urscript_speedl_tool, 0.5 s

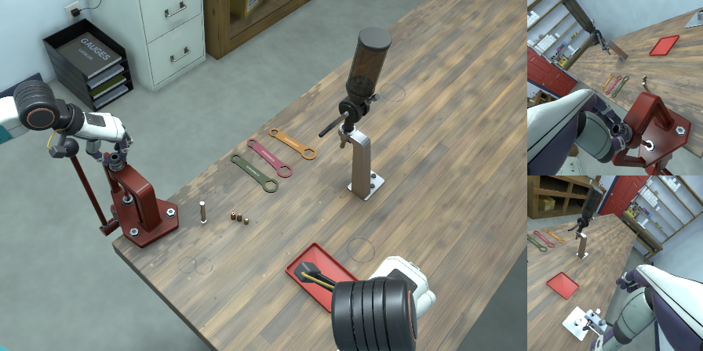R 195 648 248, 0 100 0, 68 0 73, 93, tips 15 -10 122, 21 103 119, 4 105 123, -13 105 119, -28 101 98. L -283 881 662, 0 100 0, -91 -1 -41, 18, tips 15 -31 120, 21 -65 123, 4 -64 122, -12 -61 120, -28 -62 108. Camera 1085, 5 81 58, 100 -6 0

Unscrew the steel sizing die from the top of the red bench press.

speedl(in_tool([0.000, 0.000, 0.000, 0.00, 0.00, 0.00]), a=5) # right
rq_move(0) # right
set_thumb([0.000, 0.000, 0.000]) # right
set_index([0.000, 0.000, 0.000]) # right
set_middle([0.000, 0.000, 0.000]) # right
set_ring([0.000, 0.000, 0.000]) # right
set_little([0.000, 0.000, 0.000]) # right
speedl(in_tool([-0.002, -0.004, 0.001, -0.01, 0.00, -1.89]), a=5) # left
rq_move(246) # left
set_thumb([-0.004, 0.016, 0.014]) # left
set_index([0.001, -0.010, 0.004]) # left
set_middle([0.000, -0.004, 0.002]) # left
set_ring([0.000, 0.004, 0.000]) # left
set_little([0.000, 0.000, 0.000]) # left
